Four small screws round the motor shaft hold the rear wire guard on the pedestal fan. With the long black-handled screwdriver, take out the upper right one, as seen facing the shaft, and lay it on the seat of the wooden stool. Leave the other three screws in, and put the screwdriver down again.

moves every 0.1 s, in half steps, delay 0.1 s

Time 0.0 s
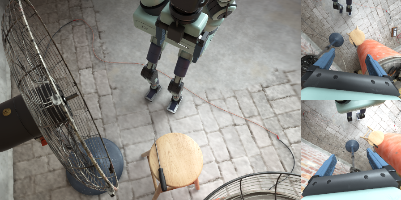C565 R469636412500600500586500449094e470606482 L520636349500600500586500449094e558611405

hold
R500502500 L500504500
R501510503e502510501 L502510501e500512500
R501520503e502520501 L501520503e496528498
R501530503e505534498 L503530504e491548496
R503536504500500500500e506546496 L502538505500500500500e486564493
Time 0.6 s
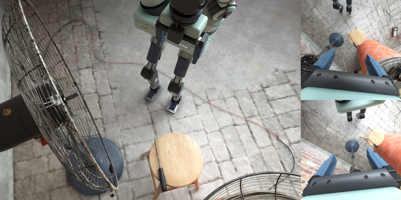C565 R469638412500600500586500449094e470609482 L520638349500600500586500449094e557615405

R501544503e507556495 L501546503e482576491
R500554500e506560496 L503564504503500499500e490576497
R499560497e505562498 L505580507504500497500e505566507
R499560497e505560498 L508584511504500497500e514556513
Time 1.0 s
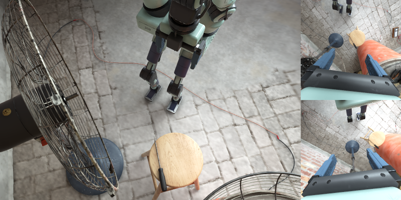C565 R469647413500600500586500449094e471619482 L521648350500600501586500449094e556628404

R499554497e504558497 L506574510504500497500e508556511
R498550499e504554497 L503564508e504556506
R498548499e504554497 L502558505503500499500e501556503
R500550500e503552499 L502558505e501554503
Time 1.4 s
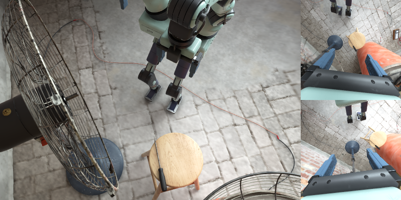C565 R469657413500600500586500449094e472629481 L522661352502600503586500449094e557637406

R501548498e502552496 L505554504503500499500e499556502
R501548498e501550498 L503556504e499554502
R498548499e501550498 L502554501e498554499
R498550499e500550500 L500556500501500498500e500552500
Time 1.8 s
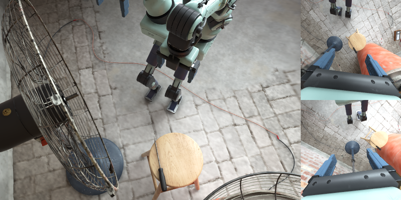C565 R469665412500600500586500449094e472638481 L522671352502600505586500449094e557647406

R500550500e500548500 L500554500e498552499
R500550500e500548500 L500554500503500499500e498552499
R500548500e500548500 L500554500e496552498
R498550499e498550499 L498558499503500499500e499552497
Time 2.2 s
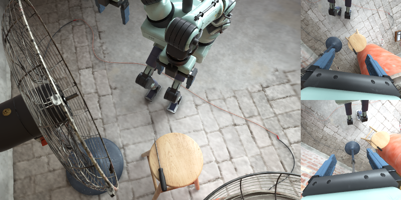C565 R469674412500600500586500449094e472647481 L522681352503600505586500449094e557656406

R498550499e498550499 L498558499e497552496
R498552499e496552498 L497562496e498554495
R501554498e496554498 L498564495501500498500e496556494
R501552498e497556496 L498562495e495560493
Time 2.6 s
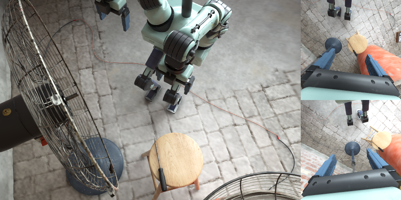C565 R469683412500600500586500449094e472656481 L522692352504600506586500449094e557666405

R501554498e496556498 L496566494503500499500e494562490
R498554499e495556497 L495566493503500499500e492562489
R498552499e495556497 L495566493e492562489
R498552499e495558497 L494566490503500499500e492562489
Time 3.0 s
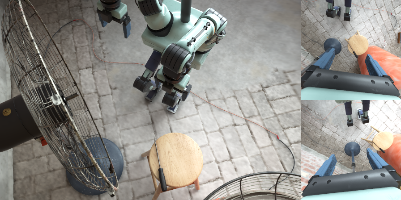C565 R469693412500600500586500449094e471666480 L522703351504600508586500450094e556677404

R500550500e495556497 L494566490e493562488
R500548500e493556497 L494564490503500499500e491562487
R500548500e493554497 L494560490e493560488
R500548500e494552499 L495558491501500498500e493558488
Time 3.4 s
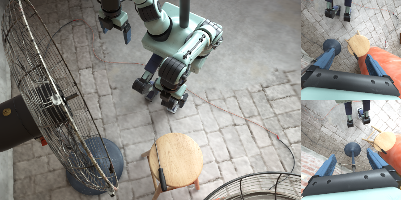C565 R469702412500600500586500449094e470676480 L520715349505599509586500450094e554688401

R502546501e494550499 L495554491501500498500e492556489
R502542501e494548499 L496546494e490554489
R501534503e495544497 L496536494e487550489
R499526502e496532500 L497524496e493536492
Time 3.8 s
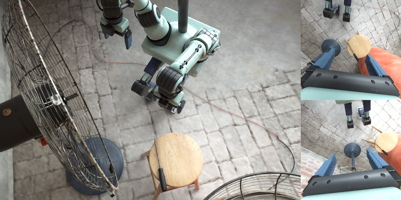C565 R469710412500600500586500449094e469685479 L520724348506599510586500450094e553698399

R499516502e497518501 L499514497e495522496
R500510500
hold
hold
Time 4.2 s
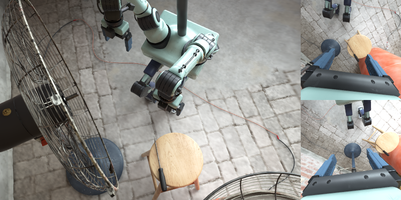C565 R469713412500600500586500449094e468687479 L520726347506599510586500449094e552700399

hold
R504508491497498501466 L499500502500502504460
R510518480497496501500 L500498504498504508460
R517536464495492502500 L500494509497510516474
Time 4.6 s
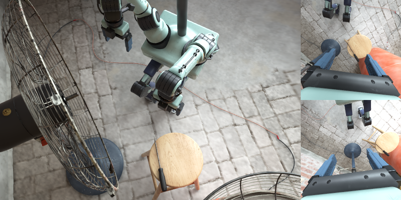C565 R469714411500600499587500450067e468687479 L519726347504599510586501449061e554699400

R523550447493488501500 L500492513496514522500
R531566431490486502500 L502488519494518530500
R537576418488484503500 L503486521492520536500
R540582413486482502500 L505484522491520538500
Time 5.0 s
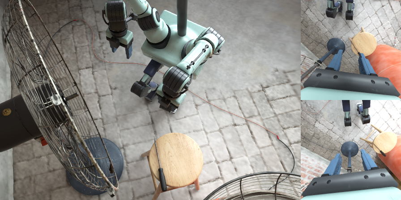C565 R474723402499600495590499456060e469688475 L520725350491599507580511441051e566693405

R541582411486480502500 L502482523490520539500
R539582410486480502500 L502482523490520539500
R539582410486480502500 L502480523488520539500
R541584411486482502500 L504480524486520538500
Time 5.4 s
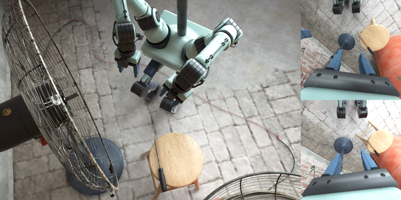C565 R481737386499599487594497467060e470691466 L520722354468595503568525431051e582689411

R541582411486482502500 L504480524484520537500
R541584411486482502500 L505480522484518537500
R541582411486480502500 L505480522484518537500
R541582411486480502500 L505480522482518538500
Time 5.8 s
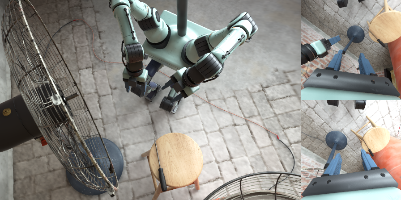C565 R489752370500598479598496479060e471695454 L521718358447585499552531421051e596689417

R539582410485480504500 L507478523480516537500
R541582411486482502500 L507478523478516536500
R541582411486482502500 L507478523478514536500
R541582411486482502500 L507478523478512536500
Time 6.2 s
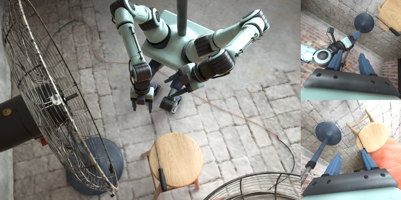C565 R496767355501596471599496491060e474703441 L522714363429571495537531412051e609692423

R540582408483482503500 L507476523476512535500
R540580408483480503500 L507476523475512534500
R542580409486480502500 L507476523474510536500
R541580411486480502500 L508478524474508536500
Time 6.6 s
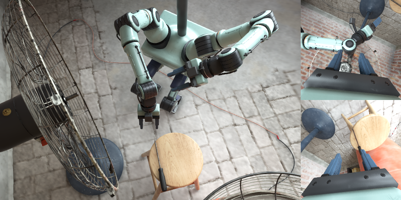C565 R504782339504593463600497503060e479714429 L523710367415553492524523406051e622699426

R541582411486482502500 L510476525474508536500
R537580418486484502500 L508476524475506534500
R532578429488486503500 L509476522473504533500
R523572444490490502500 L511476523472504535500
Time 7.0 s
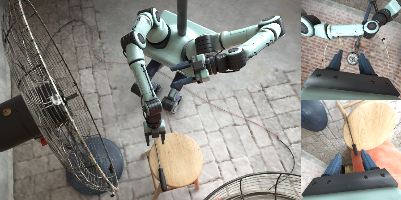C565 R511796324508590456599498514060e486729418 L524706371406531488516512402051e633709428

R516568459493492501500 L510474525470502534500
R509564473 L509476522474502532500
R505562485 L508480520478502527500
R501556489 L508486515483502521500
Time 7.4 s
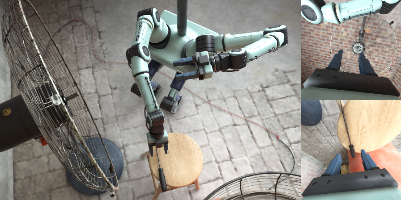C565 R514808317509588454598500519060e489739414 L526702375401509486514497401051e641721425

R499550493 L506490510489500514500
R501538494
R500524496
R501514498
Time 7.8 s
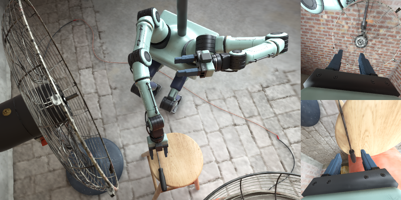C565 R514817316509588453598500519060e491744413 L527700377401500486514492401051e643725424

hold
hold
R500500500
hold
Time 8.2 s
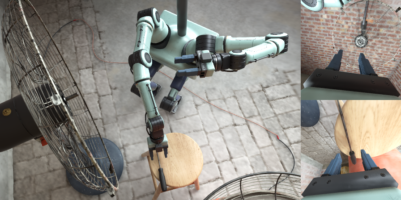C565 R514818316509588453598500519060e491745413 L527700377401500486514492401051e643725424

hold
R500504500
R500512500
R500524500
R500534500
R499540502
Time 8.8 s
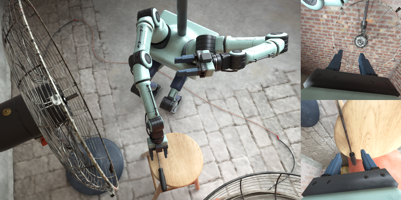C565 R514821316509588453598500519060e491747412 L527700377401500486514492401051e643725424

R497542501
R498538499
R498532499
R500520500
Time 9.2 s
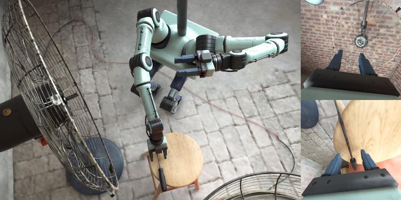C565 R514828316509588453598500519060e491751411 L527700377401500486514492401051e643725424

R500514500
hold
hold
hold
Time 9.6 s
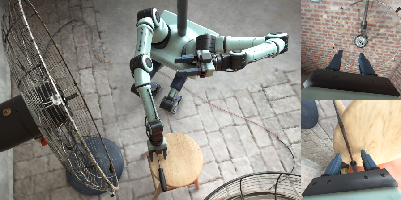C565 R514830316509588453598500519060e492752411 L527700377401500486514492401051e643725424

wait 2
R500500500500500500460
R500500500500500500460
R500500500500500500460
R500500500500500500470
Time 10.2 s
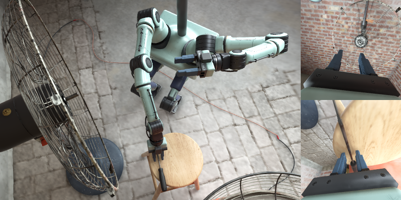C565 R514830316509588453598500519020e492752411 L527700377401500486514492401051e643725424

hold
hold
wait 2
R500488500
R499472502
